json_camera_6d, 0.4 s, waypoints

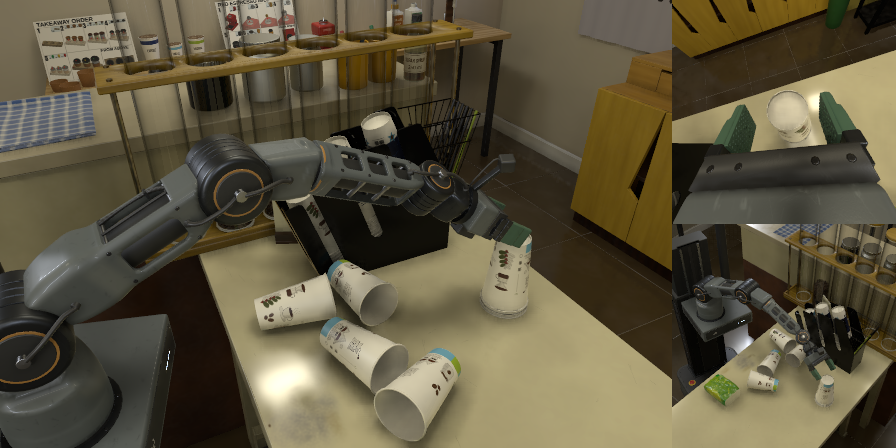R 306 -1 957, 85 30 44, 24 51 -83, 79. Base. Camera 1567, -3 -84 -54
{"arm": {"position": [0.306, -0.001, 0.957], "rotation": [0.473, -0.805, -0.358, 0.242, 0.509, -0.826], "gripper": 0.079}, "base": [0.000, 0.000, 0.000]}

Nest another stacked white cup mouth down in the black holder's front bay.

{"arm": {"position": [0.311, 0.005, 0.963], "rotation": [0.472, -0.805, -0.358, 0.241, 0.509, -0.827], "gripper": 0.079}, "base": [0.000, 0.000, 0.000]}
